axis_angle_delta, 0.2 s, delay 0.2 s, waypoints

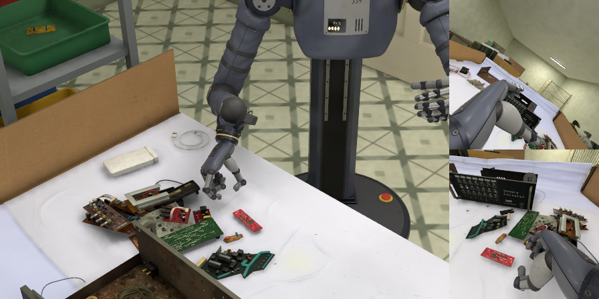R 552 -321 41, 41 32 -86, 61 -79 0, 24, tips 16 20 106, 17 74 107, 6 44 74, -10 40 66, -21 39 60. L 619 104 372, -7 -99 -13, -96 10 -25, 96, tips 15 12 123, 21 -106 124, 4 -106 125, -13 -107 122, -28 -104 102. Camera 2024 -219 1213, -82 -6 -57, -4 100 -5

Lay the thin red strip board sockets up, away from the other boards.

right position: 2.3 2.3 -2.9; rotation: 0.15 -0.23 -0.96 0.6; gripper: 2.4; thumb: 0.0 -0.1 0.0; index: 0.0 0.1 0.0; middle: 0.0 0.0 0.0; ring: 0.0 0.0 0.0; little: 0.0 0.0 0.0
left position: 0.0 0.0 0.0
